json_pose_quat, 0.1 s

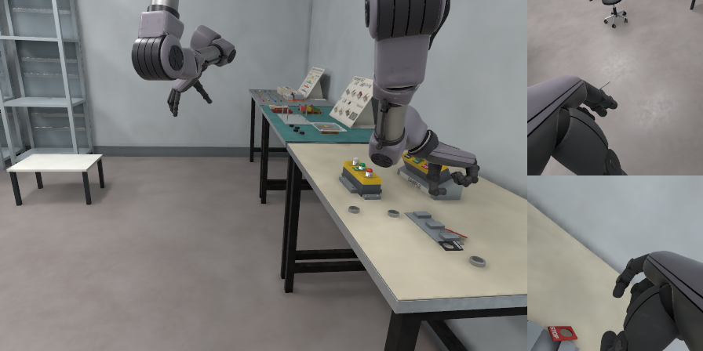R 97 -464 924, 9 -33 -94, 42 -84 33, 26, tips 16 18 108, 23 74 110, 5 43 74, -11 40 66, -27 38 60. L 250 345 1023, 39 -8 -92, 49 -82 28, 96, tips 15 12 123, 26 -105 124, 5 -106 125, -16 -106 122, -40 -102 103. Base. Camera -763 -347 1211, 87 36 -34, 40 -92 4
{"right": {"position": [0.097, -0.464, 0.924], "rotation": [0.172, 0.960, 0.219, 0.005], "gripper": 0.026, "thumb": [0.016, 0.018, 0.108], "index": [0.023, 0.074, 0.110], "middle": [0.005, 0.043, 0.074], "ring": [-0.011, 0.040, 0.066], "little": [-0.027, 0.038, 0.060]}, "left": {"position": [0.250, 0.345, 1.023], "rotation": [0.096, 0.938, 0.280, 0.182], "gripper": 0.096, "thumb": [0.015, 0.012, 0.123], "index": [0.026, -0.105, 0.124], "middle": [0.005, -0.106, 0.125], "ring": [-0.016, -0.106, 0.122], "little": [-0.040, -0.102, 0.103]}, "base": [0.000, 0.000, 0.000]}

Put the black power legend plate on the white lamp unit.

{"right": {"position": [0.074, -0.466, 0.882], "rotation": [0.144, 0.969, 0.199, 0.016], "index": [0.024, 0.075, 0.110], "middle": [0.005, 0.044, 0.074], "ring": [-0.011, 0.040, 0.067]}, "left": {"position": [0.251, 0.345, 1.023]}}
